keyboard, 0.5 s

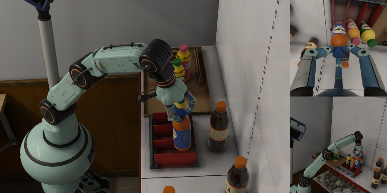R 60 964 889, 28 96 2, 38 -13 92, 25, tips 0 -21 146, 18 10 146, -17 10 145. Base. Camera 1199, -4 70 71, 100 6 0

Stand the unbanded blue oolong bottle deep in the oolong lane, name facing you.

> d6 f37 w1 j3 x15
